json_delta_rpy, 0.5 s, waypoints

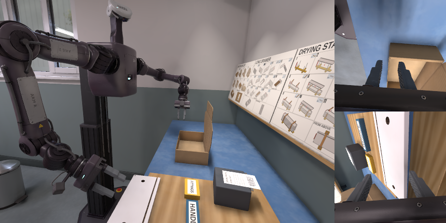R 255 -449 68, 81 21 -54, -55 -2 -83, 72. L 418 208 149, 0 -42 -91, 100 0 0, 30. Base. Camera 497 -876 437, -16 96 -22, 98 17 3

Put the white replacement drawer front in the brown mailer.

{"right": {"position": {"x": 3.3, "y": 4.7, "z": -31.3}, "rotation": {"roll": 2.0, "pitch": -16.4, "yaw": 1.8}, "grip": 0.68}, "left": {"position": {"x": -1.0, "y": 0.1, "z": 0.4}, "rotation": {"roll": -0.1, "pitch": -0.1, "yaw": 0.0}}, "base": {"forward": -0.1, "left": 0.0, "turn_left": 0.0}}
